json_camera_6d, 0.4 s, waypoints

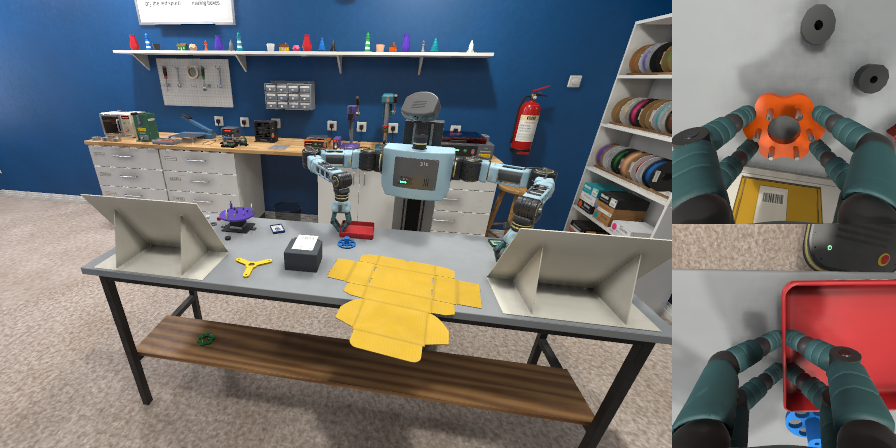R 22 16 1445, -1 91 42, 99 7 -12, 0, tips 19 -7 130, 19 7 131, -19 7 131, -19 -7 131. L 637 142 1175, -2 90 43, 100 1 4, 50, tips 19 33 130, 19 -33 131, -19 -33 131, -19 34 131. Base. Camera 637, 2 -91 -42
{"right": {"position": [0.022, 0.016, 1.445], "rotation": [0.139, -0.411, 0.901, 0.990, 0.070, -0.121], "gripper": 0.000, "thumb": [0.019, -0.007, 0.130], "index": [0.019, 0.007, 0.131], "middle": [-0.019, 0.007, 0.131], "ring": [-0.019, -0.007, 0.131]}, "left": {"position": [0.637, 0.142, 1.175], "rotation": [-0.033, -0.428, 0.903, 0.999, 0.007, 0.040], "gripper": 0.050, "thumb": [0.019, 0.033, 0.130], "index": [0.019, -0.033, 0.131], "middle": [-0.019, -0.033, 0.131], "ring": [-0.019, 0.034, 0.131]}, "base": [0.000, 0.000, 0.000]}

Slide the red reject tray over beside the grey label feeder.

{"right": {"position": [-0.055, 0.009, 1.456], "rotation": [0.141, -0.412, 0.900, 0.990, 0.077, -0.120], "gripper": 0.000, "thumb": [0.019, 0.004, 0.125], "index": [0.019, -0.011, 0.121], "middle": [-0.019, -0.012, 0.120], "ring": [-0.019, 0.011, 0.121]}, "left": {"position": [0.638, 0.158, 1.180], "rotation": [-0.034, -0.420, 0.907, 0.999, 0.003, 0.039], "gripper": 0.036, "thumb": [0.019, 0.030, 0.130], "index": [0.019, -0.028, 0.131], "middle": [-0.019, -0.028, 0.131], "ring": [-0.019, 0.029, 0.131]}, "base": [0.000, 0.000, 0.000]}
